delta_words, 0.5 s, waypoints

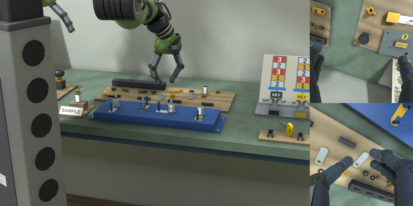R 27 469 1464, -8 100 -3, -94 -8 -32, 29, tips 0 -23 146, 12 22 147, -12 23 147. L -368 337 1614, 14 99 -2, -98 15 10, 126, tips 0 75 145, 12 -74 147, -12 -74 147. Base. Camera 552, -1 35 94, 100 1 0

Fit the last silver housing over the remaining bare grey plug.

R right 140 down 24 away 77 tipright 1 open 1t500500500i500500500m500500500 L right 1 away 1 B500500500
